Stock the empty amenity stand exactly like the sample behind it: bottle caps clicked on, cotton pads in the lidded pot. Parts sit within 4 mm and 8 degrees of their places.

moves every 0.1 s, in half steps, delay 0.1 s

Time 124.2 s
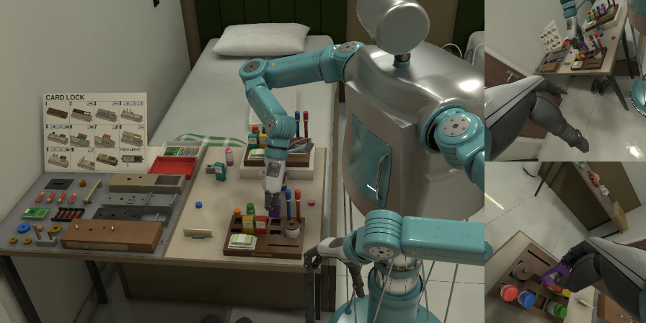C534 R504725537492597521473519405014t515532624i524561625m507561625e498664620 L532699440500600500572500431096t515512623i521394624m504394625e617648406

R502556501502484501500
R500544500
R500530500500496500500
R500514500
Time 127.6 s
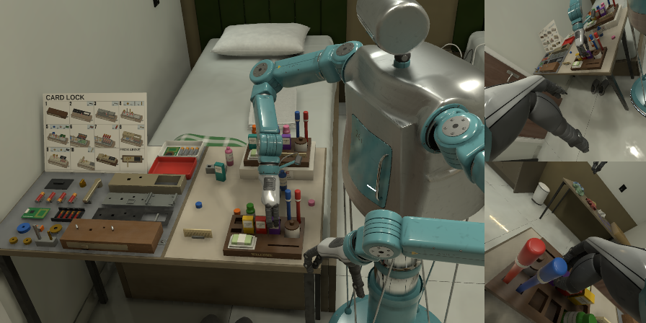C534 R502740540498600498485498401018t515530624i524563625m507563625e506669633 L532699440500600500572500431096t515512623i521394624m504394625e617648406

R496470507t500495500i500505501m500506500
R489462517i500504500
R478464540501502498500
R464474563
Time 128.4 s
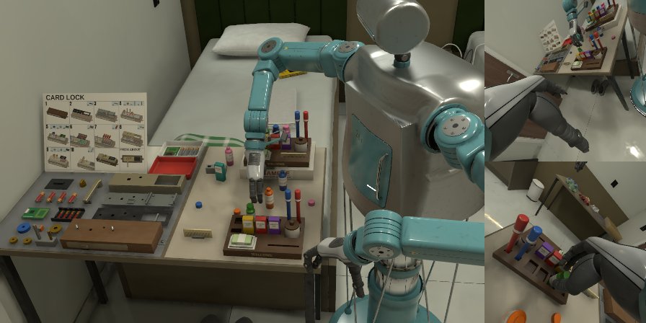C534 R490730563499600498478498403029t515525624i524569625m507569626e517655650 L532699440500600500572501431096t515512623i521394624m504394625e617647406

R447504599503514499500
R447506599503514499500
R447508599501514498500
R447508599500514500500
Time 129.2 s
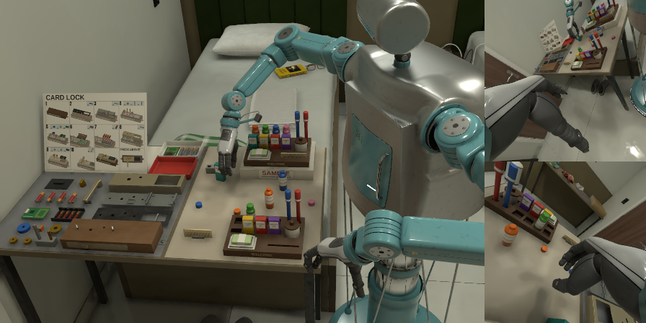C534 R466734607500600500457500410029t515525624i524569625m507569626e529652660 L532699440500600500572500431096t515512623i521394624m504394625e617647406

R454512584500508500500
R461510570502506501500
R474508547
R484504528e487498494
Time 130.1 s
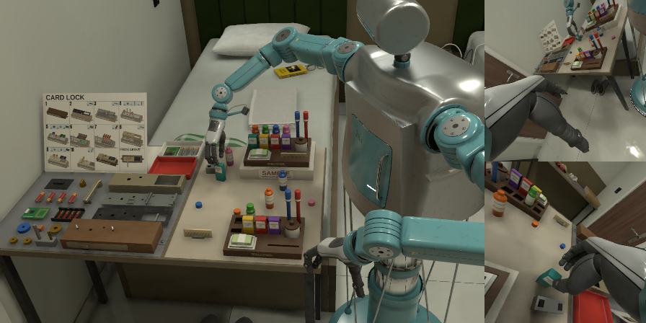C534 R458736621500600500453500411029t515525624i524569625m507569626e527653658 L532699440500600500572500431096t515512623i521394624m504394625e617648406

R499518502
R500526500
R500530500t500504500i500498500m500497500
R500526500t500506500i500496500m500494500
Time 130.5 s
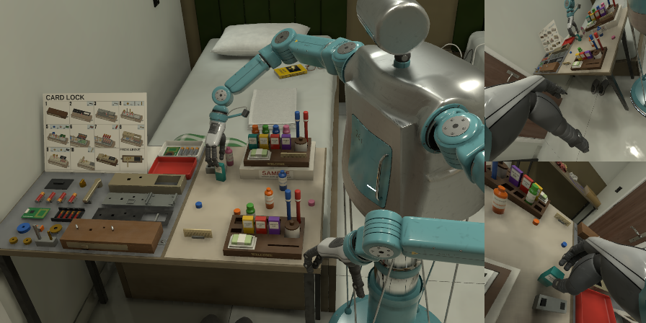C534 R458740621500600500454500411029t515525624i524569625m507569626e525655657 L532699440500600500572500431096t515512623i521394624m504394625e617648406

R500520500t500506500i500496500
Rt500505500i500496500m500494500
R500504500t500505500i500496500m500494500
Rt500505500i500496500m500497500
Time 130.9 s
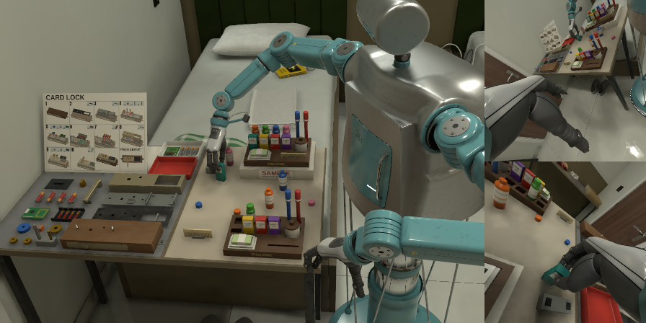C534 R458743621500600500453500411017t515531625i524564625m507562626e525656656 L532699440500600500572500431096t515512623i521394624m504394625e617648406

Rt500499499i500496500m500500499
Rt500502499i500499500m500497499
Rt500506498m499495498
R500500500
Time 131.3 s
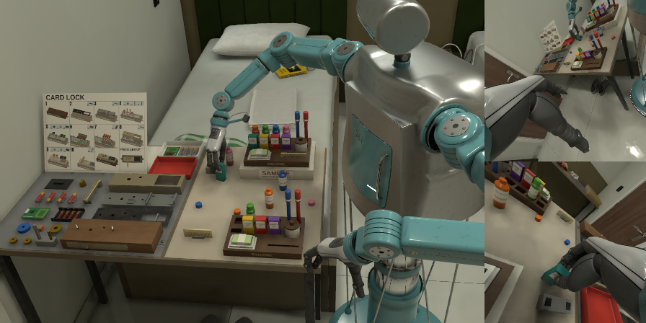C534 R458743621500600500453500411016t515531625i524562626m507561626e525656656 L532699440500600500572500431096t515512623i521394624m504394625e617648406

R500492500
R500484496i500498499m500497499
R502478483
R506476465498498499500
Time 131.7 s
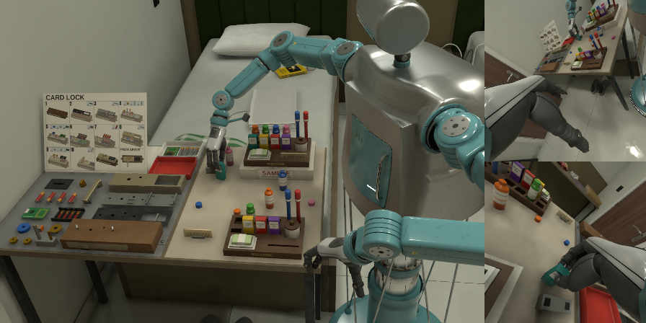C534 R458741621500600500453500412014t515532624i524562625m506561626e525655657 L532699440500600500572500431096t515512623i521394624m504394625e617648406

R510478445496496498500
R513480428496492500500
R516482414492488498500
R516484405490486497500
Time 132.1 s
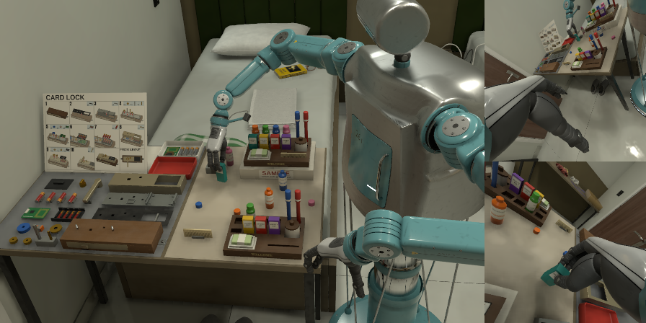C534 R461737608500600498457498410014t515532624i524562625m506561626e524654656 L532699440500600500572500431096t515512623i521394624m504394625e617648406

R518486402488484496500
R518488402488482496500e470502476
R518490402488482496500
R516492401488482496500
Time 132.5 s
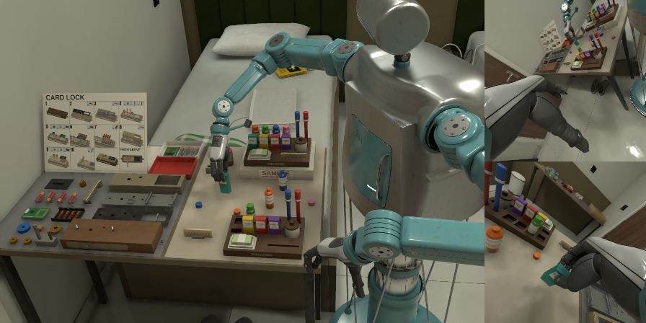C534 R464734587504599490469492405014t515532624i524562625m506561626e518655651 L532699440500600500572500431096t515512623i521394624m504394625e617648406

R518494402488482496500
R518496402488484496500
R518500404489486495500
R516502410491486496500e464514451
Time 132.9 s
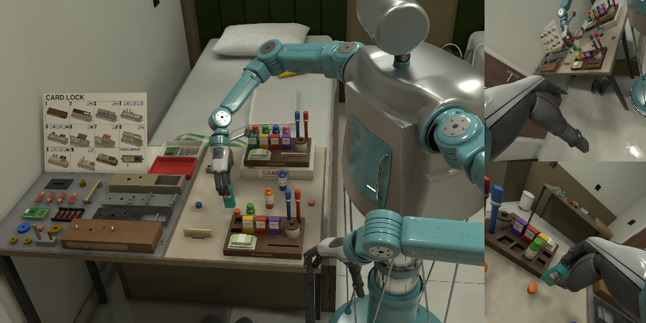C534 R468733565508598483480485403014t515532624i524562625m506561626e510660642 L532699440500600500572500431096t515512623i521394624m504394625e617648406

R512504421495490497500
R511506436496496498500
R508512457
R504512478
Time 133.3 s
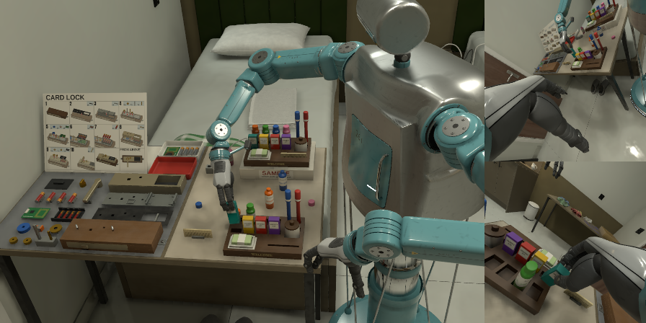C534 R471734550512597480485481403014t515532624i524562625m506561626e505662634 L532699440500600500572500431096t515512623i521394624m504394625e617648406

R502506492
R501502498499500502500
hold
R500500500
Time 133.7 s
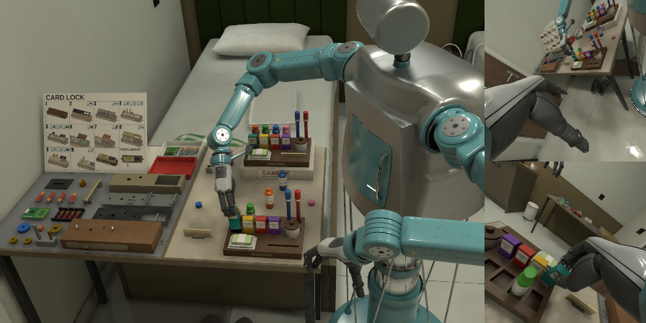C534 R471735548511597479486481403014t515532624i524562625m506561626e504663634 L532699440500600500572500431096t515512623i521394624m504394625e617648406

hold
R500504500499498502500
R501508498500498504500
R501510498
R500508500
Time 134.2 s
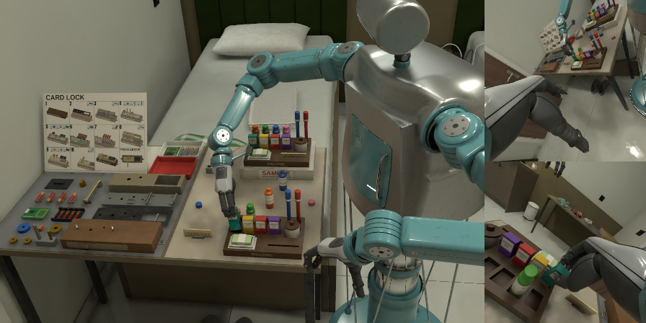C534 R471736548509597479487481403014t515532624i524562625m506561626e504663633 L532699440500600500572500431096t515512623i521394624m504394625e617647406

R498506504
R497502505
R497502505
R496502504
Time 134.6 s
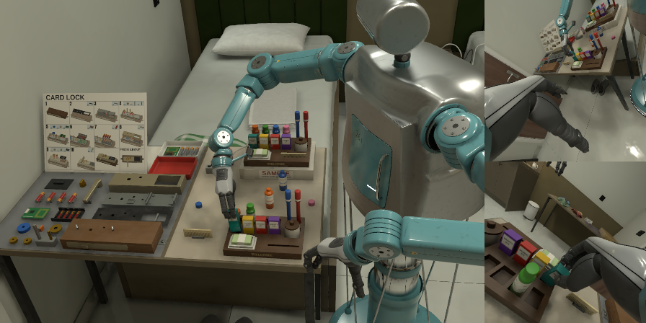C534 R471737548509597479487481403014t515532624i524562625m506561626e505664633 L532699440500600500572500431096t515512623i521394624m504394625e617647406

R500504500504498502500
R503506495509498504500
R506510487516500508500
R509512482522500511500e473458469
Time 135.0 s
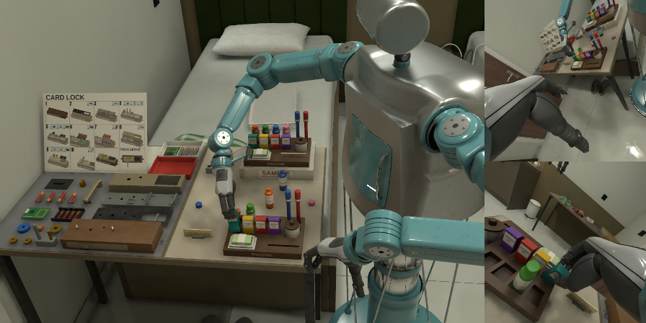C534 R471739548507598484488485402014t515532624i524562625m506561626e503662631 L532699440500600500572500431096t515512623i521394624m504394625e617647406

R510514480523500512500
R509512482523500512500
R505506489514500507500
R502500496
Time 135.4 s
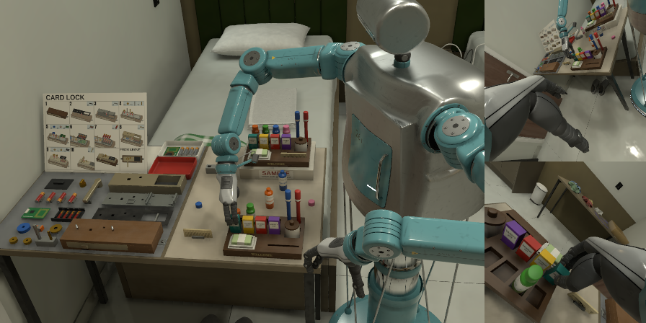C534 R473741545499600500489500401014t515532624i524562625m506561626e497653623 L532699440500600500572500431096t515512623i521394624m504394625e617647406

hold
hold
Rt500504499
Rt500501500i500499500m500499500
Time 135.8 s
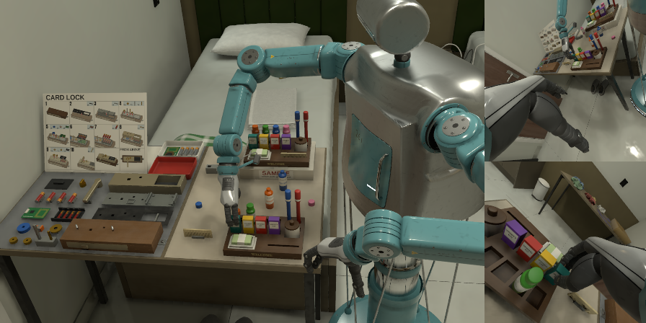C534 R473741545499600500488500401015t515532624i524562625m506561626e497653623 L532699440500600500572500431096t515512623i521394624m504394625e617647406

Rt500499500i500501500m500501500
Rt500499500i500502500m500502500
Rt500498500i500502500m500502500
R500498500t500501500i500499500m500499500
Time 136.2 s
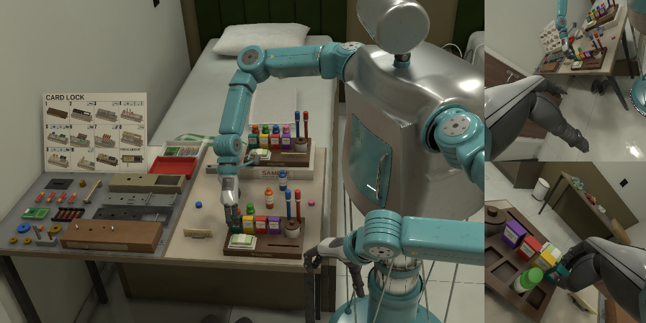C534 R473741545499600500488500401018t515530625i524564625m507563626e497653623 L532699440500600500572500431096t515512623i521394624m504394625e617647406

R500490500t500498500i500503500m500503500
R500482500
R499470502t500493499i500508500m500509499
R495464506500502500500i500505500
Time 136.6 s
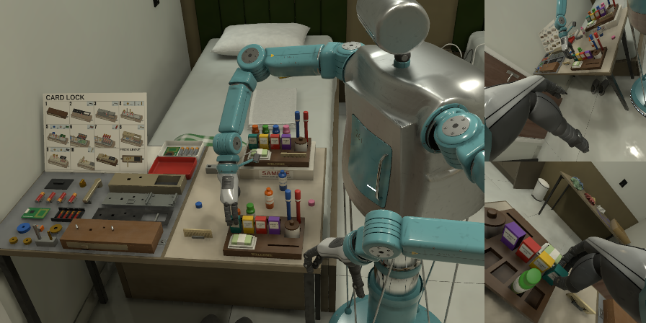C534 R473739545499600500489500401022t515529625i524566625m507565626e497651624 L532699440500600500572500431096t515512623i521394624m504394625e617647406

R483468521500504500500t500495500m500505500
R471482535500508500500m500501500
R460498549500516500500
R453510559501522498500
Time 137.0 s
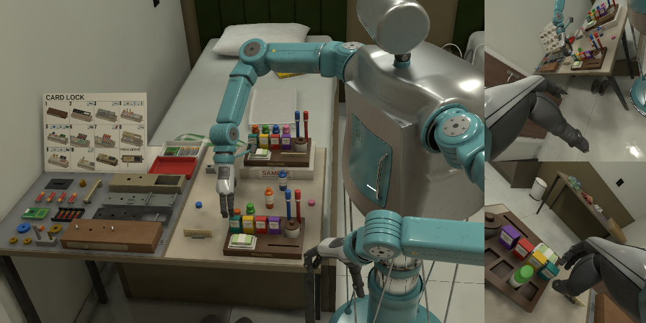C534 R468733550499600500484500401033t515523624i524570625m507571625e500649630 L532699440500600500572500431096t515512623i521394624m504394625e617647406

R446522569501528498500
R441530574500532500500
R440534575500534500500e512516517
R441538574498534499500e510518512
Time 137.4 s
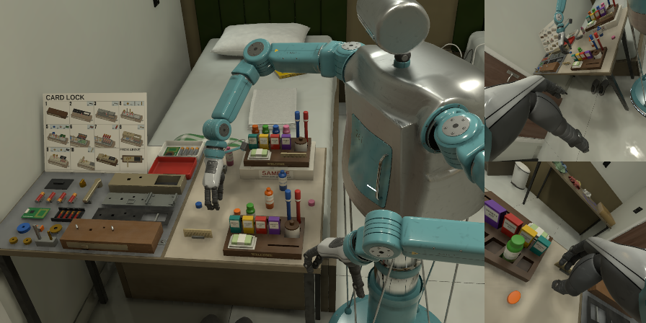C534 R457738565500600501463500407033t515523624i524570625m507571625e503653635 L532699440500600500572500431096t515512623i521394624m504394625e617647406

R443538570500530500500
R448536564500526500500
R456530552499520502500
R465528543499514502500
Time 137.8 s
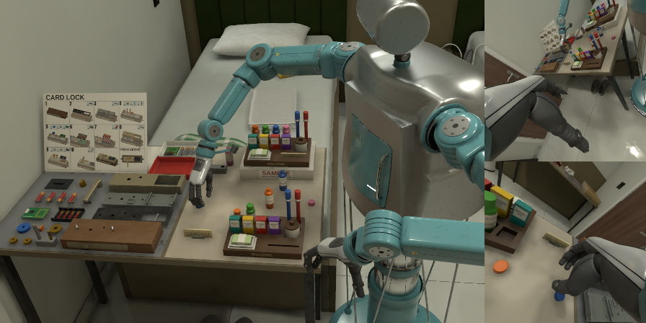C534 R445746579501600500445500417033t515523624i524570625m507571625e505659636 L532699440500600500572500431096t515512623i521394624m504394625e617647406

R475520532
R485512522502502501500
R493506510
hold
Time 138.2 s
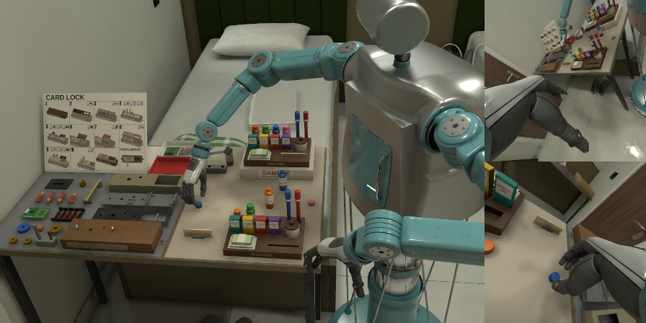C534 R441749585500600500441500419033t515523624i524570625m507571625e505663635 L532699440500600500572500431096t515512623i521394624m504394625e617647406

hold
hold
R500506500
R500514500
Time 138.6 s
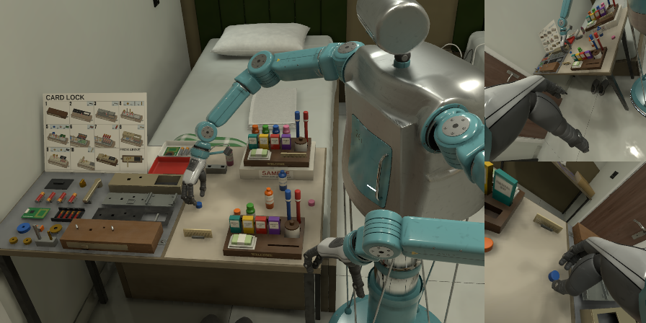C534 R441750585500600500441500419033t515523624i524570625m507571625e505663635 L532699440500600500572500431096t515512623i521394624m504394625e617647406

R500522500
R499524497t500504500i500498500m500497500
R501522498t500506500i500496500m500495500
R500518500i500496500m500495500
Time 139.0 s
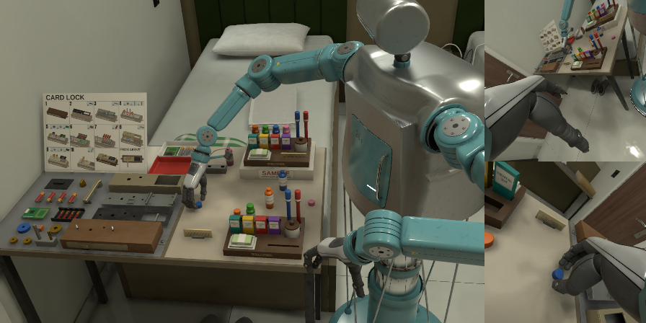C534 R441755585500600500441500419026t515527624i524568625m507567625e505667633 L532699440500600500572500431096t515512623i521394624m504394625e617647406

Rt500505500i500496500m500495500
Rt500504500i500496500m500495500
Rt500505500i500496500m500495500
Rt500506500i500496500m500495500
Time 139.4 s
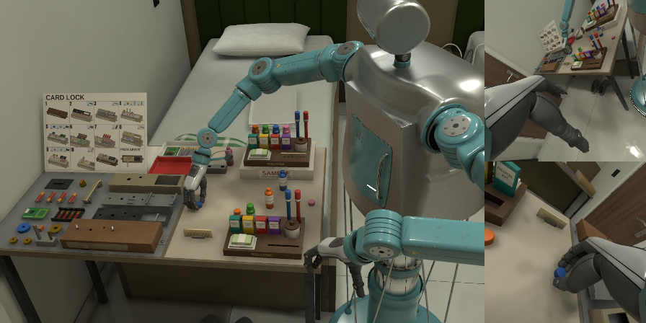C534 R441755585500600500441500419020t515528625i524564625m507562625e505667633 L532699440500600500572500431096t515512623i521394624m504394625e617647406

Rt500507499i500496500m500495500
Rt500506499i500495500m500495500
Ri499500500m500499500
R498494499t500510497i499499499m500498498
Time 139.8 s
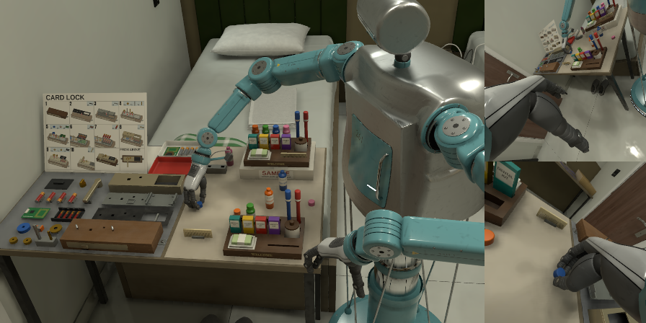C534 R441755585500600500441500419016t515529625i524561626m507559626e505667633 L532699440500600500572500431096t515512623i521394624m504394625e617647406

R500484500
R508466502t500508498i500497499e500466518
R521456506t500505499
R546450511496500500500i499497499
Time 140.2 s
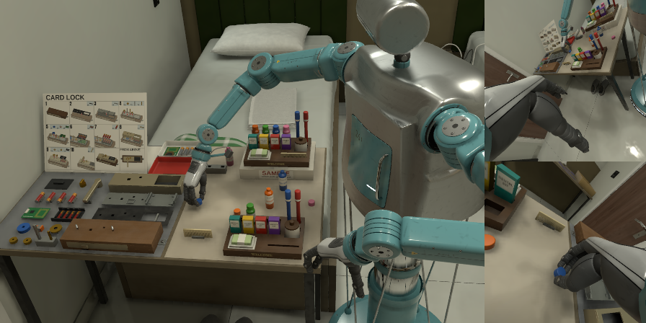C534 R442749586500600500441500419015t515531625i524562625m507560625e506661636 L532699440500600500572500431096t515512623i521394624m504394625e617647406

R569454519494500499500
R584458524489500499500
R592464526485500499500
R598470527481500497500t500507499m499496499
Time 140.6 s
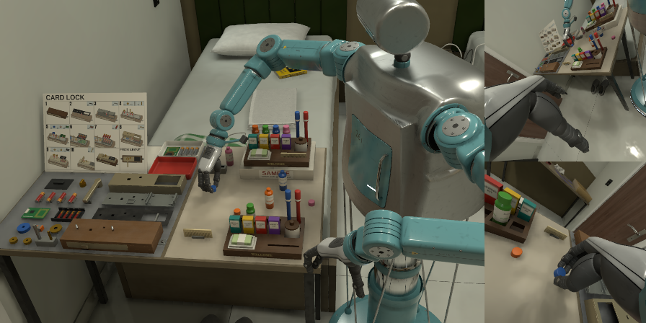C534 R459740590499600493441494420016t515531625i524562625m507560625e517653651 L532699440500600500572501431096t515512623i521394624m504394625e617647406

R600474527481500497500t500507498i500497499
R600476527480500499500
R601480526480498499500
R600484527482498500500
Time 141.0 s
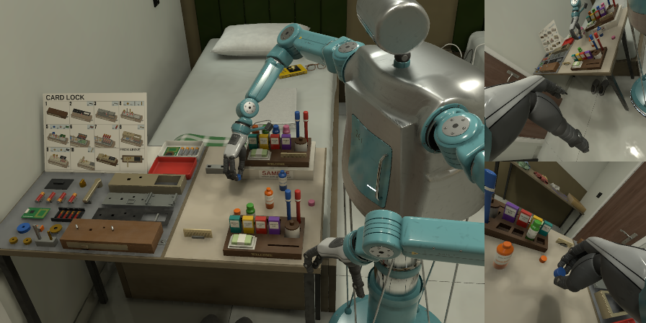C534 R481735595500598479441483421015t515531625i524562625m506560626e536650664 L532699440500600500572501431096t515512623i521394624m504394625e617647406

R599488529482500500500
R599490529483500498500e596492527 Le500498500
R594492527485500499500e609510523 Le499498502
R584498519488498501500e598518513
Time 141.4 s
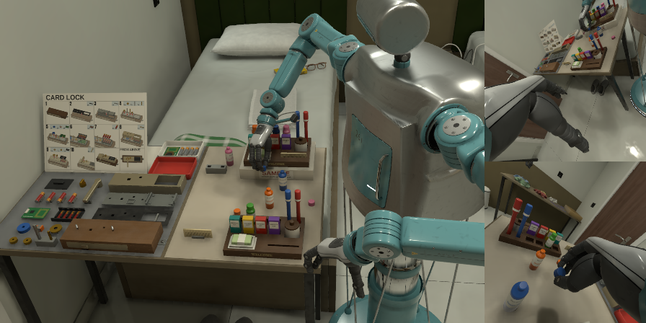C534 R501733601499595468440474424015t515531625i524562625m506560626e557648670 L532699440500600500572501431096t515512623i521394624m504394625e617647406

R570504517494498499500e580512506
R544508511t501505499m500497499e550508503
R524510505e527510500
R510508503e511508501
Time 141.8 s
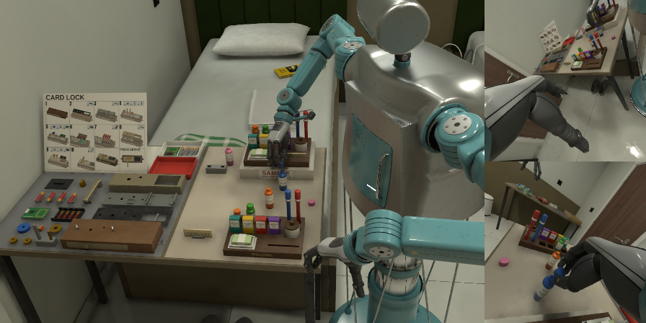C534 R512734603500594465441471424015t515531625i524562625m506560626e569651670 L532699440500600500572500431096t515512623i521394624m504394625e617647406

R504504502e503502499
hold
hold
R500510500
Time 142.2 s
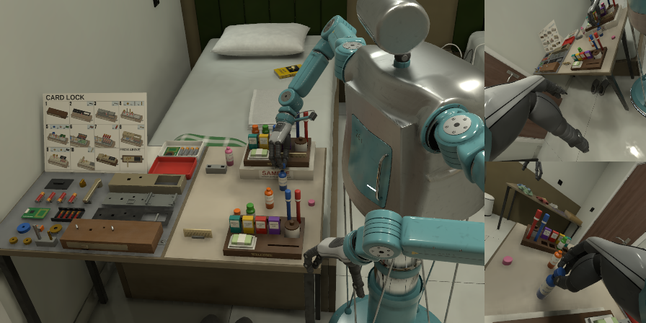C534 R513734603500594465441472424015t515530625i524562625m506560626e570651670 L532699440500600500572500431096t515512623i521394624m504394625e617647406

R500516500501500503500
R498512499
R499504497501502503500
R500502496
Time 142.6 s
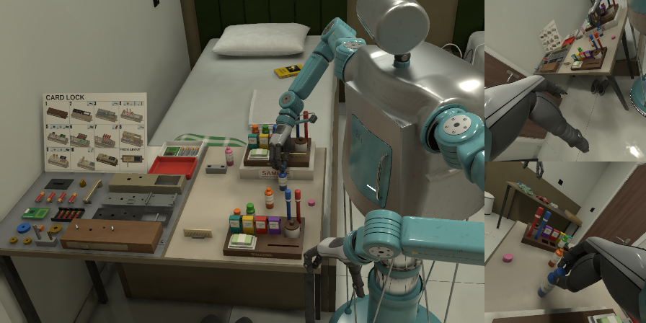C534 R513737603498594465441471425015t515530625i524562625m506560626e570653670 L532699440500600500572500431096t515512623i521394624m504394625e617647406

R499500493503500499500
R499500493512500499500
R500500496523500498500
R500500496525500499500
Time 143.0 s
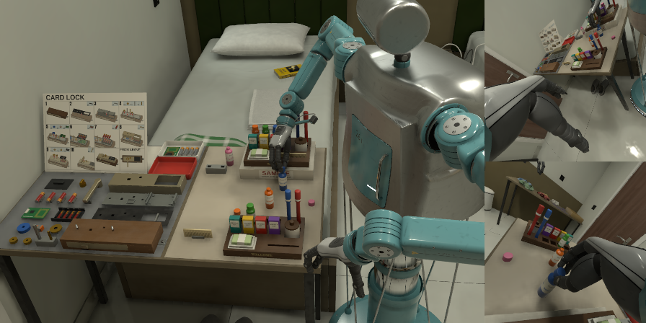C534 R512737602499597474441478422015t515530625i524562625m506560626e564648670 L532699440500600500572500431096t515512623i521394624m504394625e617647406

R499500497520500501500
R498500499513500500500
R501502494510500498500
R501502494509500500500
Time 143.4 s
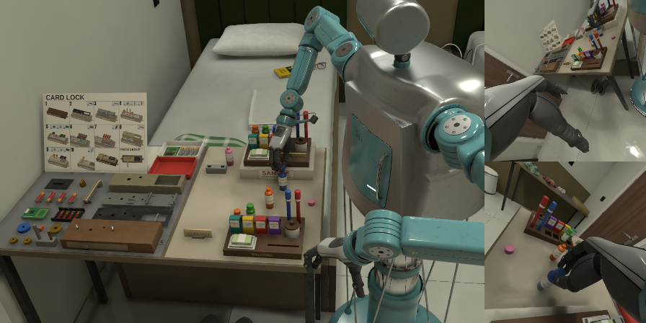C534 R512737602499599485441487420015t515530625i524562625m506560626e553640669 L532699440500600500572500431096t515512623i521394624m504394625e617647406

R499500497511500501500
R499500497512500499500e458478486
R503504495512500499500e453480483
R501506494516500499500
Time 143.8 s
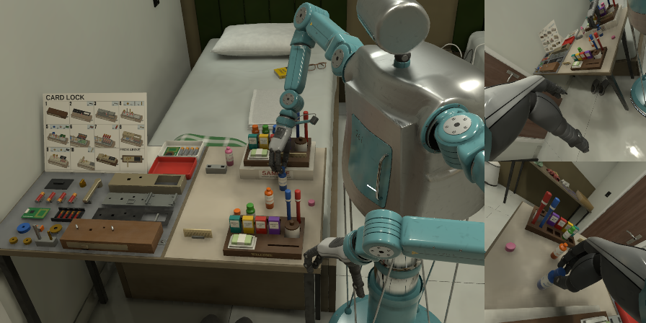C534 R512737601499600493440494420015t515530625i524562625m506560626e544635666 L532699440500600500572500431096t515512623i521394624m504394625e617647406

R502506496514498498500t499506499
hold
R500500500502500501500
hold
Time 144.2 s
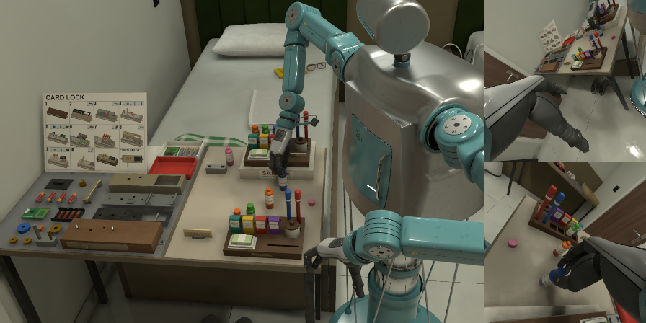C534 R512738601500600500441499419015t515530625i524562625m506560626e539634664 L532699440500600500572500431096t515512623i521394624m504394625e617647406

hold
hold
Rt500503499i500499500m500498499
R500502500t500501500i500501500m500499500
Rt500499500m500501500
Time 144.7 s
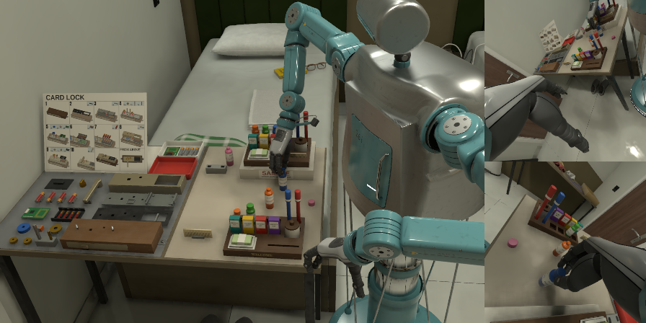C534 R512738601499600500441499419016t514530625i524562625m506560626e539634664 L532699440500600500572500431096t515512623i521394624m504394625e617647406

R500500500t500498500i500502500m500502500e491494496
R500498500t500498500i500503500m500503500
R500496500t500497500i500503500m500503500
R500490500m500504500
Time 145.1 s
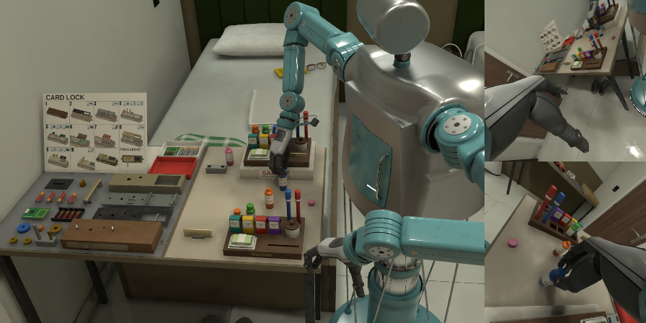C534 R513738601500600500441499419020t514528625i524565625m506562626e538633664 L532699440500600500572500431096t515512623i521394624m504394625e617647406

R500486500t501507499i500498500m500496499
R500486500t501509499i500496500m500494499e491480491
R500488500501500498500
Rt500505500i500496500m500496500
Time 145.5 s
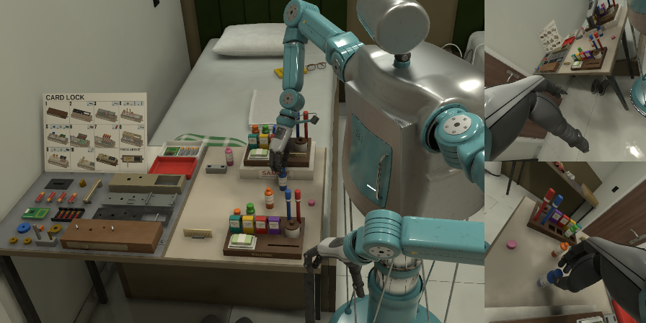C534 R513735601500600500441500419013t515533624i524563625m506559625e537629662 L532699440500600500572500431096t515512623i521394624m504394625e617647406

Rt500504500i500496500
Ri500496500m500498500
R500504500i500496500e491500496
R500510500t500503499i499499500m500499500
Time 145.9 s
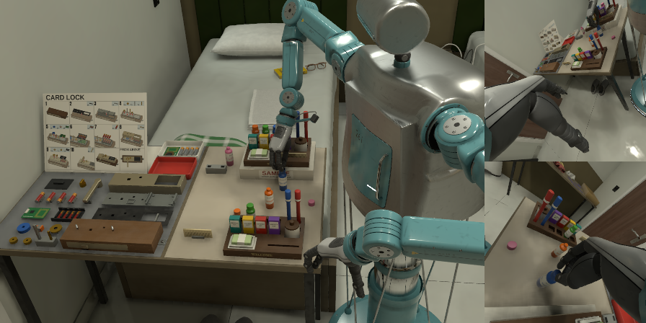C534 R513735601500600500441500419005t515538624i524558625m506556625e536628662 L532699440500600500572500431096t515512623i521394624m504394625e617647406

R500516500t500507498i499498499m500497499
R502520501t501509497i499498499m500496499
R503524504e495522502
R501524503e493520501
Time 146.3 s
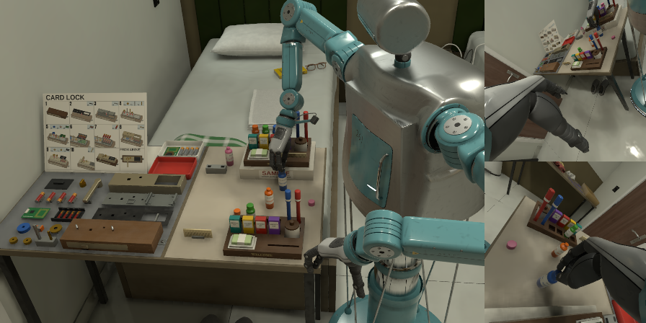C534 R513736601500600500441500419000t514539624i523556624m506553623e535629661 L533699440499600500572501431096t515512623i521394624m504394625e617647406

Re495520502
R499516502
R498508504m500501501
R499500502t502502499i500501500m500504501
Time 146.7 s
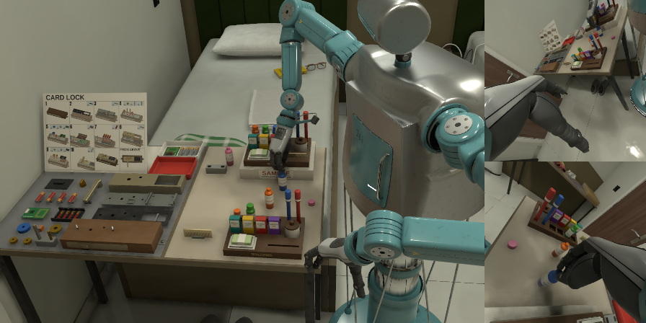C534 R513736601500600500441500419000t514540623i523557625m506551623e534628661 L532699440500600500572501431096t515512623i521394624m504394625e617647406

R499494502t501493500i500506500m500510502
R500494500t501487501i500508500m500513502
Rt500487502i500508501m500511502
R500498500t500492501
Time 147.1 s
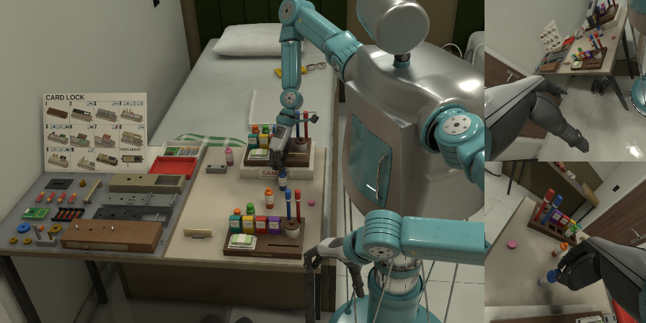C534 R513735601500600500441500419015t515533624i523563625m506562625e534627661 L532699440500600500572500431096t515512623i521394624m504394625e617647406

R500500500
R500506500
R500512500
R500518500
